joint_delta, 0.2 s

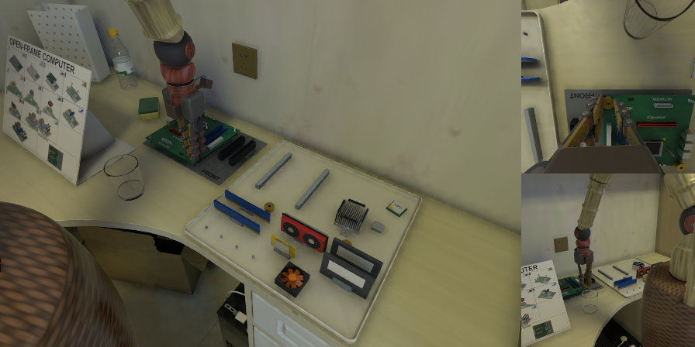R joints 4 32 38 84 0 26 -167, 592 -36 838, -1 0 -100, 29 96 0, 22. Torso joints 313. Base. Camera -2 -407 1379, 70 21 -68, 29 -96 0

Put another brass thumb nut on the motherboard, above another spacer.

R500504501498500496500495 B500500500
